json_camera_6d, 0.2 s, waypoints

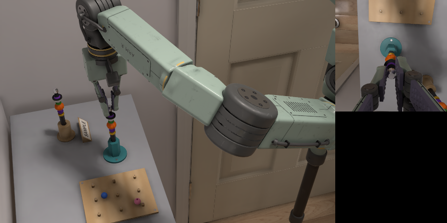R -132 -17 1119, 0 74 67, -95 21 -23, 11. Base. Camera 914, 0 -74 -68
{"arm": {"position": [-0.132, -0.017, 1.119], "rotation": [0.315, 0.640, -0.701, -0.949, 0.214, -0.231], "gripper": 0.011}, "base": [0.000, 0.000, 0.000]}

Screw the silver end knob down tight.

{"arm": {"position": [-0.133, -0.018, 1.119], "rotation": [0.282, 0.647, -0.709, -0.960, 0.192, -0.206], "gripper": 0.008}, "base": [0.000, 0.000, 0.000]}
